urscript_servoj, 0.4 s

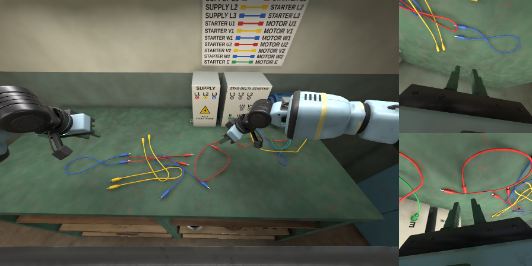R joints 118 37 -110 98 89 -42 6, 567 -104 911, 27 42 -87, -82 57 2, 26. L joints 95 74 -65 123 64 -83 60, 499 378 1008, 49 9 -87, -20 98 -1, 25. Torso joints 435. Base. Head 0 46. Camera 179 0 1347, 70 0 -72, 0 -100 0
servoj([2.0658, 0.6451, -1.9262, 1.7070, 1.5598, -0.7389, 0.1125]) # right
rq_move(194) # right
servoj([1.6505, 1.2892, -1.1363, 2.1495, 1.1130, -1.4430, 1.0441]) # left
rq_move(196) # left
set_torso([0.435])
set_base([0.000, 0.000, 0.0000])
set_head([-0.0004, 0.8012])

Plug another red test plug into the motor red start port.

servoj([2.0533, 0.6368, -1.9282, 1.6955, 1.5487, -0.7308, 0.1205]) # right
servoj([1.6504, 1.2889, -1.1365, 2.1486, 1.1129, -1.4429, 1.0437]) # left
set_base([0.000, 0.000, 0.0002])
